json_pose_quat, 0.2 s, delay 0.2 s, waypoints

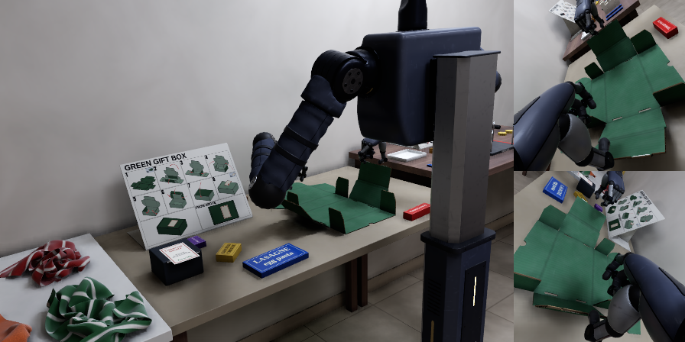R 455 -250 152, 3 15 -99, 21 96 16, 34, tips 15 12 109, 16 79 109, 6 44 74, -10 40 66, -22 39 59. L 438 110 152, 5 -15 -99, -30 94 -16, 32, tips 15 -14 108, 16 -79 108, 6 -43 74, -10 -40 66, -21 -39 60. Base. Camera -809 959 658, 84 -47 -28, -50 -86 -7
{"right": {"position": [0.455, -0.250, 0.152], "rotation": [0.009, 0.108, 0.991, 0.077], "gripper": 0.034, "thumb": [0.015, 0.012, 0.109], "index": [0.016, 0.079, 0.109], "middle": [0.006, 0.044, 0.074], "ring": [-0.010, 0.040, 0.066], "little": [-0.022, 0.039, 0.059]}, "left": {"position": [0.438, 0.110, 0.152], "rotation": [0.013, -0.154, 0.985, -0.078], "gripper": 0.032, "thumb": [0.015, -0.014, 0.108], "index": [0.016, -0.079, 0.108], "middle": [0.006, -0.043, 0.074], "ring": [-0.010, -0.040, 0.066], "little": [-0.021, -0.039, 0.060]}, "base": [0.000, 0.000, 0.000]}

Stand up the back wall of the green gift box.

{"right": {"position": [0.455, -0.260, 0.181], "rotation": [0.009, 0.108, 0.991, 0.073], "gripper": 0.033, "thumb": [0.015, 0.014, 0.108], "little": [-0.021, 0.039, 0.060]}, "left": {"position": [0.438, 0.120, 0.181], "rotation": [0.012, -0.154, 0.985, -0.073], "thumb": [0.016, -0.014, 0.108], "index": [0.015, -0.079, 0.108], "middle": [0.006, -0.044, 0.074], "ring": [-0.010, -0.040, 0.065], "little": [-0.021, -0.039, 0.059]}, "base": [0.000, 0.000, 0.001]}
